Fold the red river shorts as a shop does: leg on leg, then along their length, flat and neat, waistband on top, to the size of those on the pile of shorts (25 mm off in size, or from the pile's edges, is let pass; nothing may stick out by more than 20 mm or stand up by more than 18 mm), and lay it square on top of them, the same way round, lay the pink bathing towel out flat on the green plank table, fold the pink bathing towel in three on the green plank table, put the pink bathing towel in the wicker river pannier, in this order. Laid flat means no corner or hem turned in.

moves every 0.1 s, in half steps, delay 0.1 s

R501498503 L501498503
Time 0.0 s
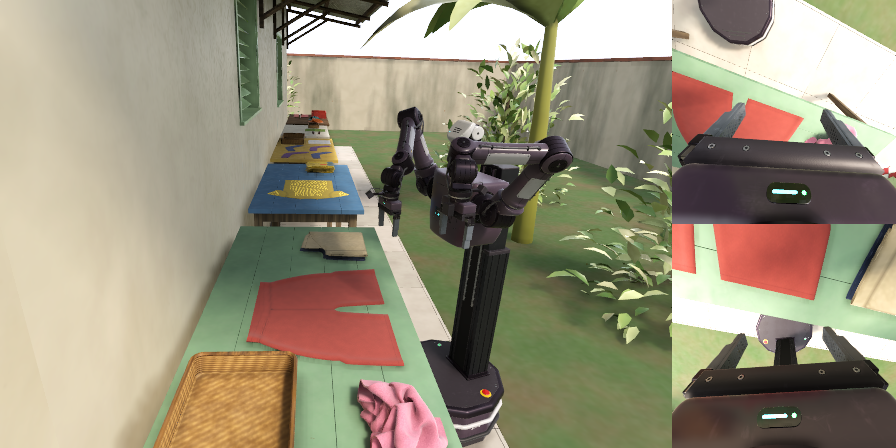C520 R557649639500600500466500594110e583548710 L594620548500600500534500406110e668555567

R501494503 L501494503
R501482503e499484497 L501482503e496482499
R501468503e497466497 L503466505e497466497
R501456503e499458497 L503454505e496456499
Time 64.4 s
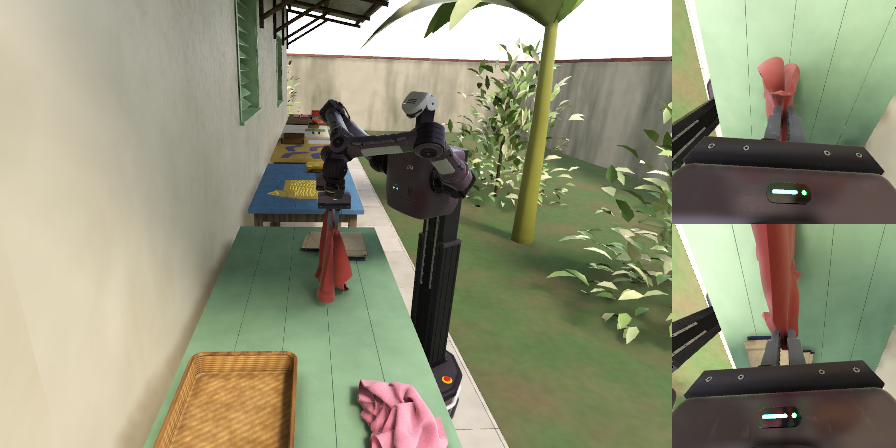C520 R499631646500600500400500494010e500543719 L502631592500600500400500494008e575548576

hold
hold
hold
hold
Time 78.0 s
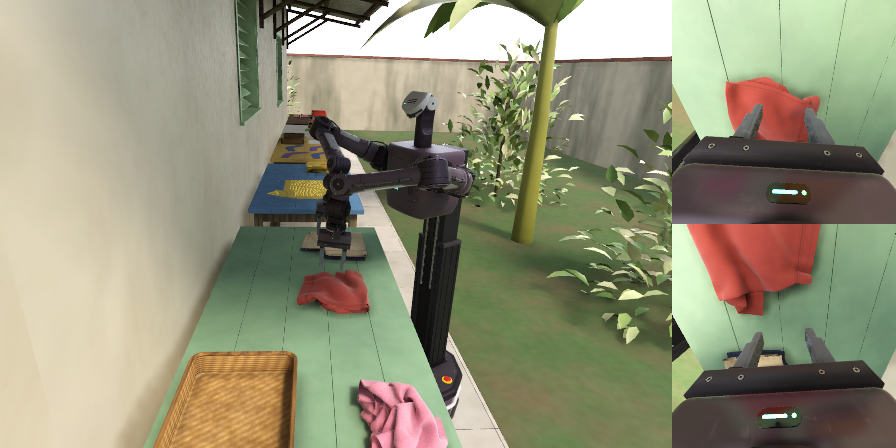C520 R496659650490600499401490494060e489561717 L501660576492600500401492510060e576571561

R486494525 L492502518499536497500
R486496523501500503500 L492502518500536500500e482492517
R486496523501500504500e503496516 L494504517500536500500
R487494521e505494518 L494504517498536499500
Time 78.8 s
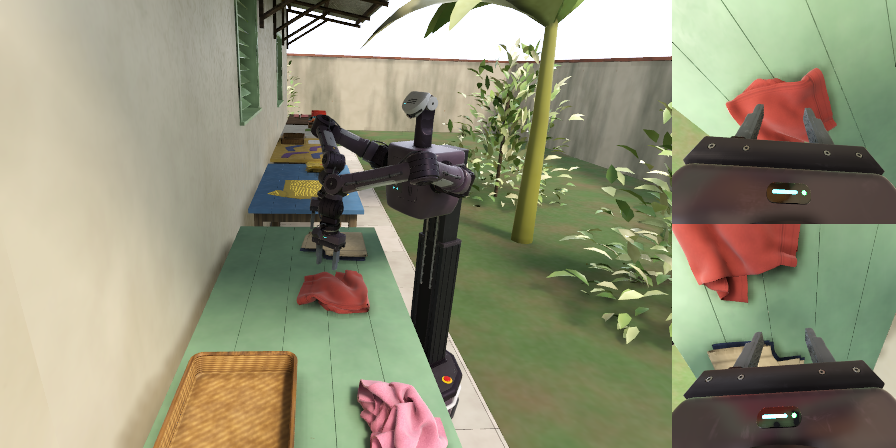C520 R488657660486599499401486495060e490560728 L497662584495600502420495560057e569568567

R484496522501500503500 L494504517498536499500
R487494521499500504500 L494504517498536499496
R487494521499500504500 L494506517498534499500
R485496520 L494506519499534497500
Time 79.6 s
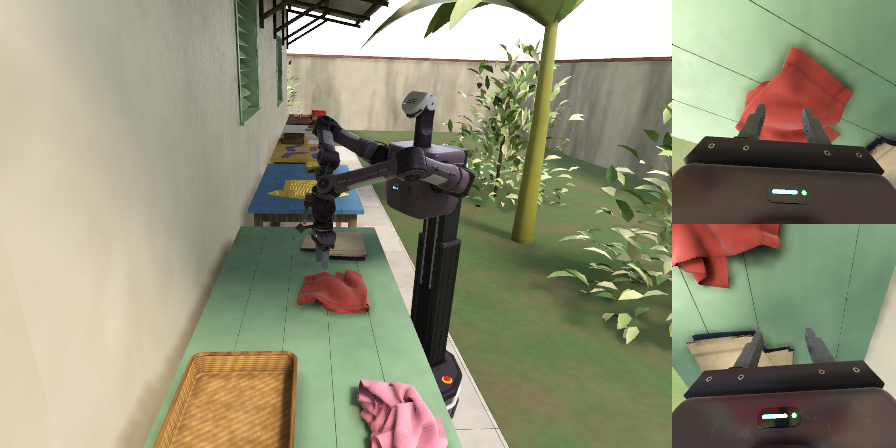C520 R480656669482598499402482494060e492562739 L492665592499600500465499594053e562567575

R486494518 L496506520499534497500
R487494519501500504500 L496506520501534498500
R486494518501502504500 L494506519500536500500
R484494518501502504500 L494508519500536500500
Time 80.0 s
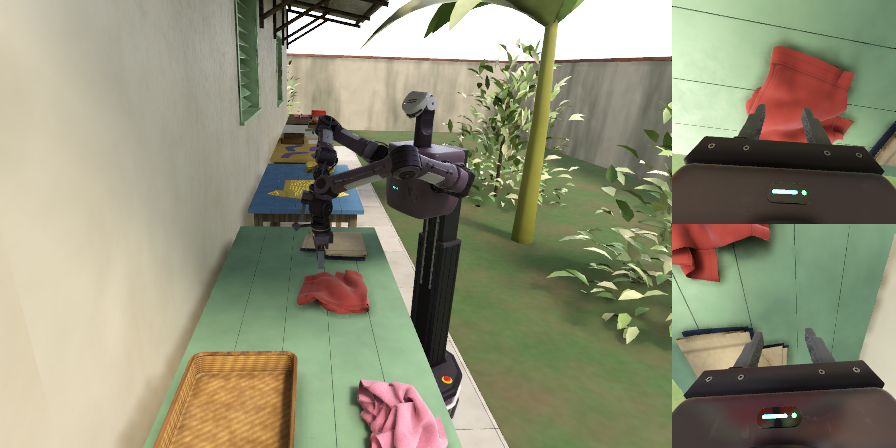C520 R477655673479598498402479494060e494562744 L491667596501600500492500600050e558566580

R484494518500500506500 L496508520500536500500
R486494518500500506500 L496508520500536500497
R486494518500500506500 L495508522500536500500e488516511
R486496517500500506500 L495508522500534500500e486520510
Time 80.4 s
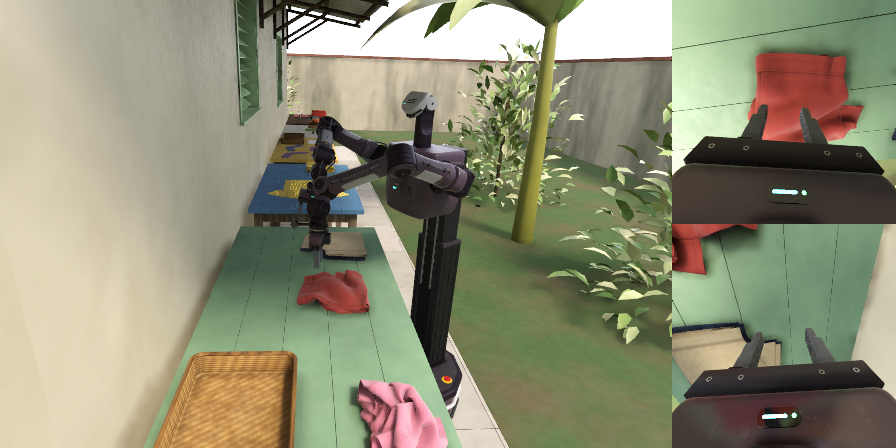C520 R472654677476597498403476495060e495564748 L489669601501600499520500598047e556566584

R484496516 L496510520500534500500e489510515
R484494518501500504500 L495510522502536501500
R484492518500500506500 L495512522500536500500
R486492517500500506500 L494510523499536502497
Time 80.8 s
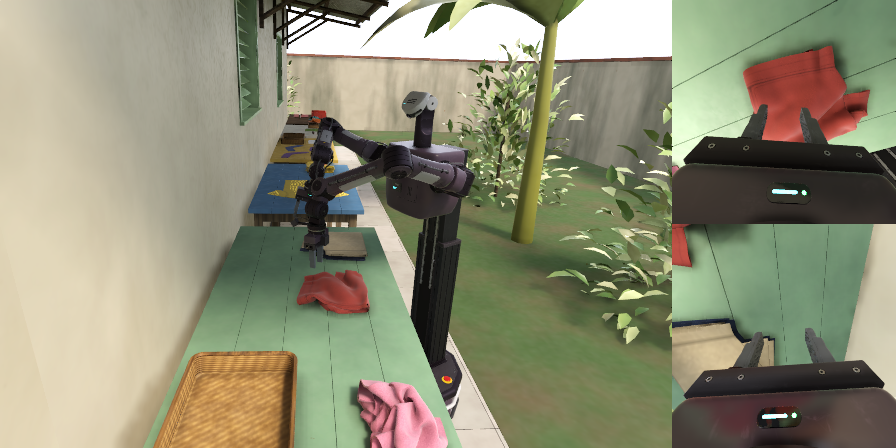C520 R468653681472596498404472495060e497566752 L487672606501600500546500589047e553568587

R486494517500500506500 L497510522500536500500
R484496516500500506500 L497512522500536500496e486518517
R484496516500500506500 L496514524502536501500e486526512
R482494515 L495514522502534501497e487524513
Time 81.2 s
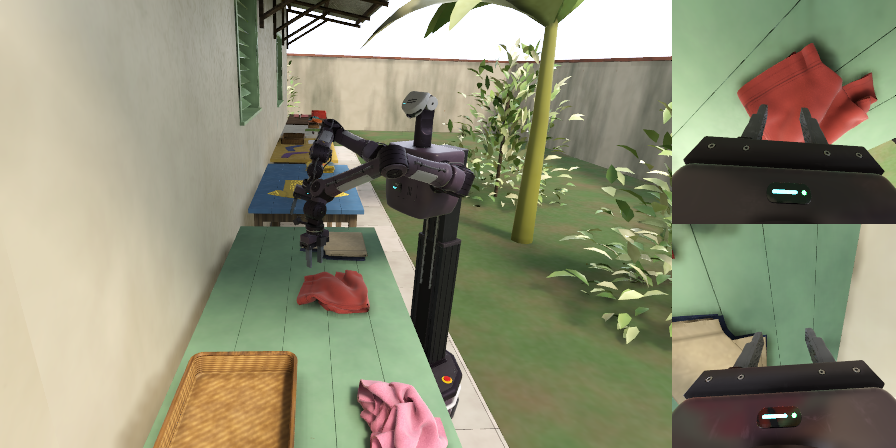C520 R464652685468595498405468495060e498568756 L485674611501600499570500572045e551570591

R484492516501500504500 L494512523500534500500e486526517
R486494517500500506500 L496512526500536500500e486526517
R484494516500500506500 L496512524500536500500e487522519
R484494516500500506500 L496514524500536500500e487526519
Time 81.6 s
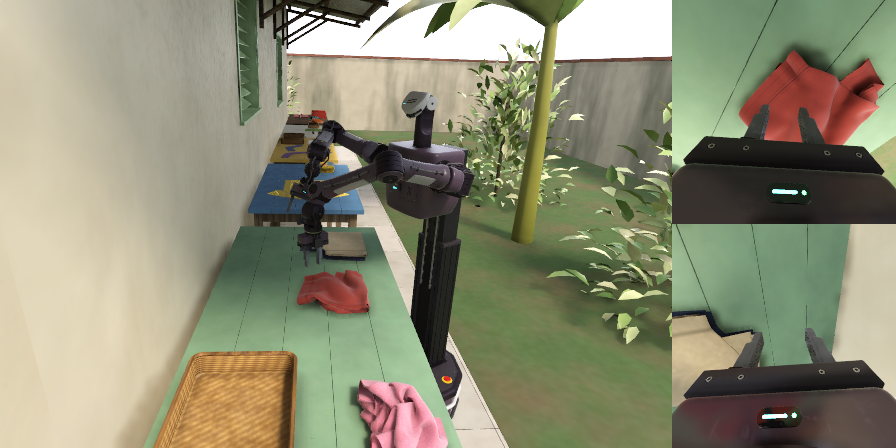C520 R460651689464593498407464495060e500570760 L483678616501600500587500550042e548574594

R484494516500500506500 L496514524500536500497e487526521
R485494514500500506500 L496514524500534500500e489522520
R485494514 L496514524500532500500e491518522
R486494512499500504500 L499512521500530500500e491518520
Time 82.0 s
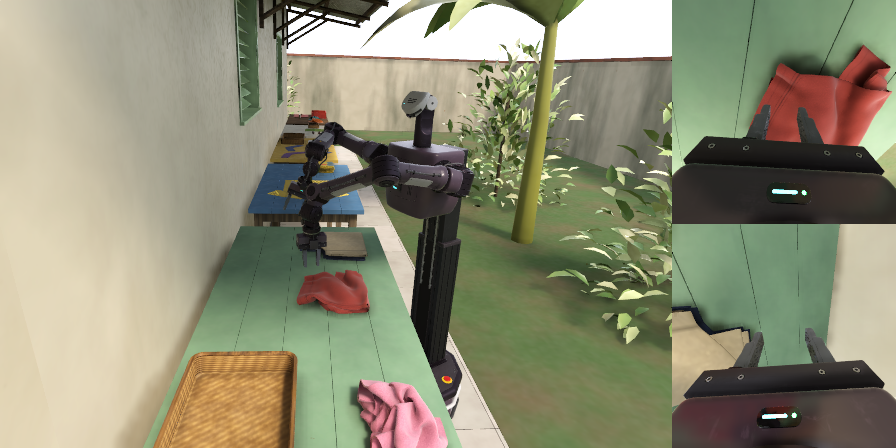C520 R456650692460592498408460495060e502572763 L482681622501600500597499524039e546579598

R491496508499500504500 L499508515500522500500e493516515
R496496505 L501504511500514500500e495516509
L503502505
L502500501500502500500
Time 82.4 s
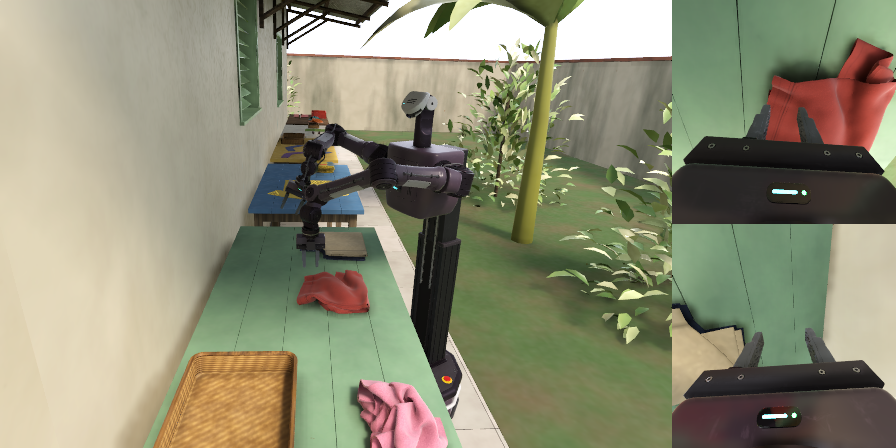C520 R453650695458591497409458495060e503574765 L481684626501600499600499507039e545582600

hold
L504498499
hold
hold
L505498497
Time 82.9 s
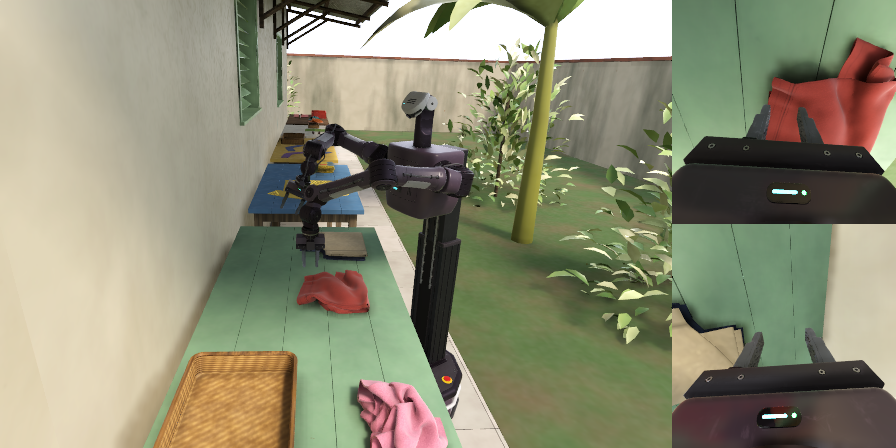C520 R453650695458591497409458495060e503574765 L481684626501600499600499506039e544582601

R505496497 L508498496
hold
hold
L503498499
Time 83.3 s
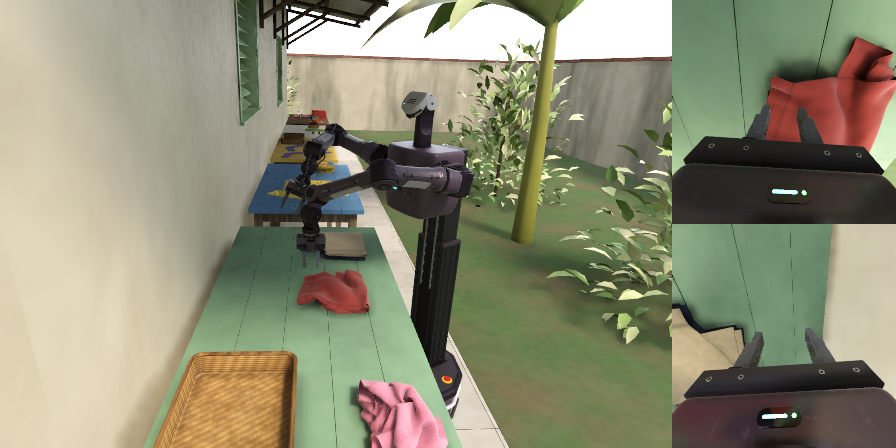C520 R453650694458591497409458495060e503574765 L481684625501600499600499506039e545582600

hold
L503500499
L502504501501504503500
L503510503501508503500
L503518503500510500500
L501526504500514500500e492528510
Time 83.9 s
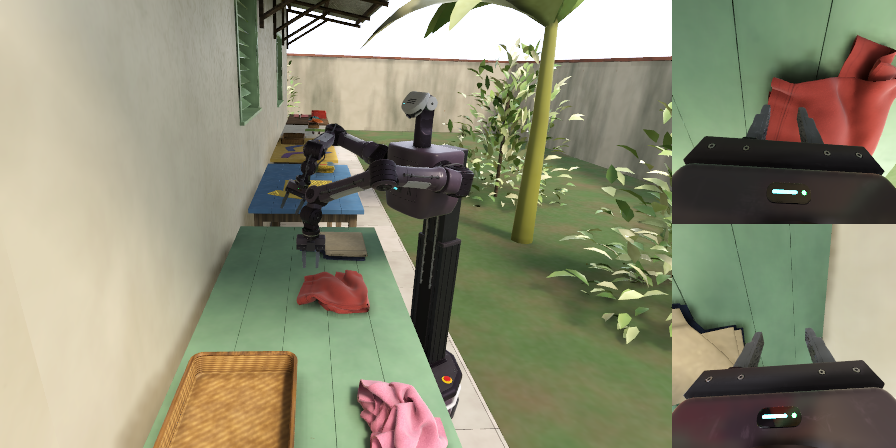C520 R453650694458591497409458495060e503574765 L481685626500600500600500503039e545583600

L500530506501516503500e496534507
L499532502501516503500e495528509
L502532501500512500500e493526516
L502532501500508500500
